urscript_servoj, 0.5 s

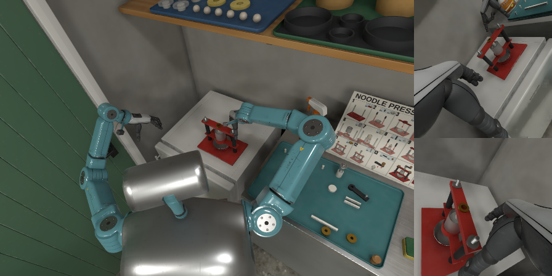R joints -39 136 48 107 87 -42 62, 563 -197 139, -1 16 -99, 100 9 1, 72, tips 15 -12 123, 15 105 124, 6 44 74. L joints 84 36 -37 87 84 -97 -16, 552 198 201, 0 0 -100, -50 86 0, 96, tips 15 12 123, 21 -106 124, 4 -106 125. Torso joints 271. Base. Camera -199 -162 986, 65 8 -76, -5 -99 -15
servoj([-0.6883, 2.3708, 0.8317, 1.8663, 1.5162, -0.7402, 1.0826]) # right
rq_move(65) # right
set_thumb([0.015, -0.012, 0.123]) # right
set_index([0.015, 0.105, 0.124]) # right
set_middle([0.006, 0.044, 0.074]) # right
servoj([1.4685, 0.6326, -0.6470, 1.5158, 1.4732, -1.6872, -0.2871]) # left
rq_move(0) # left
set_thumb([0.015, 0.012, 0.123]) # left
set_index([0.021, -0.106, 0.124]) # left
set_middle([0.004, -0.106, 0.125]) # left
set_torso([0.271])
set_base([0.000, 0.000, 0.0000])

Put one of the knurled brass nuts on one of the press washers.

servoj([-0.6595, 2.3492, 0.8191, 1.8693, 1.5146, -0.7636, 1.0646]) # right
rq_move(64) # right
set_thumb([0.015, -0.011, 0.123]) # right
set_index([0.015, 0.106, 0.124]) # right
set_base([0.000, 0.000, -0.0004])
